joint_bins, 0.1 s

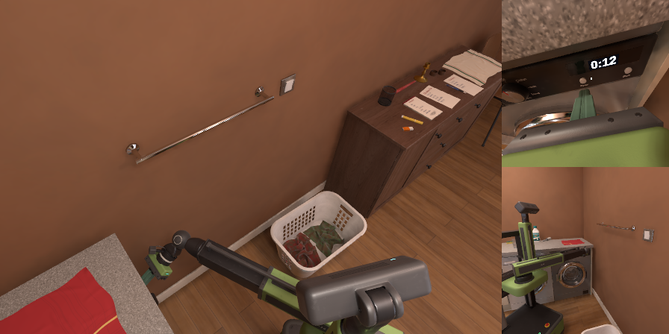R joints -69 236 55 -70 -77, 169 858 755, -60 59 -54, 71 71 0, 0. Torso joints 392. Camera -285 397 2034, 67 5 -74, 11 -99 3

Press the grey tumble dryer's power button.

131 124 128 125 126 87 128
